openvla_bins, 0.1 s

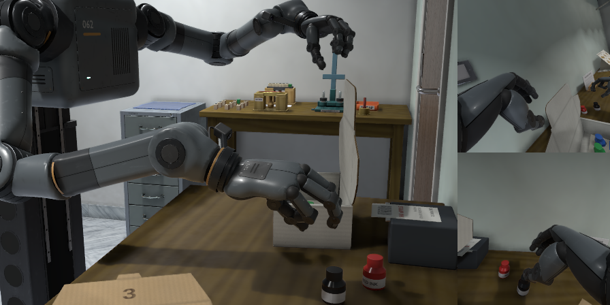R 125 94 772, 62 71 33, 68 -28 -68, 40, tips 16 18 124, 26 75 124, 6 75 124, -13 40 67. L 222 -209 1165, 9 90 -43, -60 40 70, 39, tips 17 -19 123, 26 -74 125, 6 -75 125, -13 -40 67. Base. Camera 1192, -1 -97 -22

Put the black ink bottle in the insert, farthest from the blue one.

129 128 127 130 123 134 107 128 128 128 128 128 128 128 128 128 128 128 128 128 128 128 128 128 128 104 128 128 128 128 128 128 128 128 128 128 128 128 128 128 128
